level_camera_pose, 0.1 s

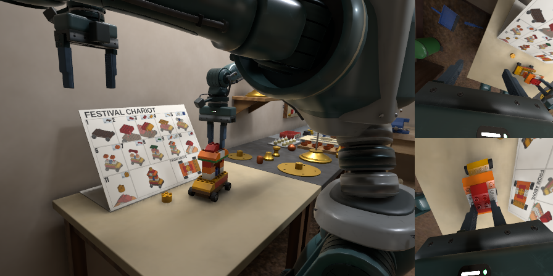R 34 186 794, 0 100 -3, -87 1 48, 30. L -242 1 534, -1 100 0, 48 0 87, 88. Base. Camera 346, 1 21 98, 100 -3 0
R509547448500600497413501548030 L440500383499600500548500587088 B500500500

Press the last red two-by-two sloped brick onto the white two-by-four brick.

R509547448500600496413502548043 L440500383499600501548500587088
